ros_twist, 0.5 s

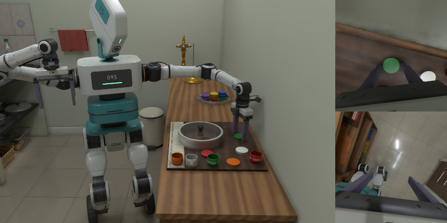R 300 -261 1024, 0 0 -100, 0 -100 0, 128. L 402 611 786, 0 0 -100, 100 8 0, 71. Base. Camera 1626 -104 1491, -89 24 -38, 26 96 -1

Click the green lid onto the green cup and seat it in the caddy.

right_twist: {linear: {x: 0.000, y: 0.000, z: 0.000}, angular: {x: 0.00, y: 0.00, z: 0.00}}
right_gripper: {position: 0.128}
left_twist: {linear: {x: 0.004, y: -0.005, z: 0.026}, angular: {x: 0.00, y: 0.00, z: 0.00}}
left_gripper: {position: 0.048}
cmd_vel: {linear: {x: 0.000, y: 0.000}, angular: {z: 0.000}}
